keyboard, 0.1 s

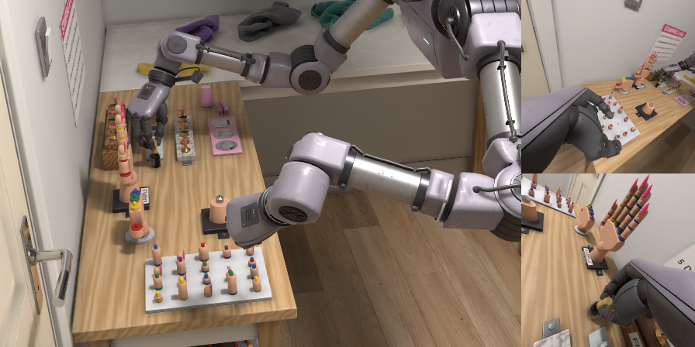R -292 884 1822, -2 100 -2, -60 -3 -80, 7, tips 15 34 124, 21 56 126, 5 56 125, -12 41 57, -27 39 53. L -36 766 1260, 20 69 70, 98 -16 -13, 23, tips 15 -20 125, 23 -73 125, 5 -43 74, -11 -40 66, -27 -38 59. Base. Camera 949, -2 47 88, 100 5 0

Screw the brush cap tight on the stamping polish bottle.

R> e3 x7 thumb 0 2 -1 index 0 -1 -1 middle 0 -1 -1 ring 0 1 -1 little 0 1 -1
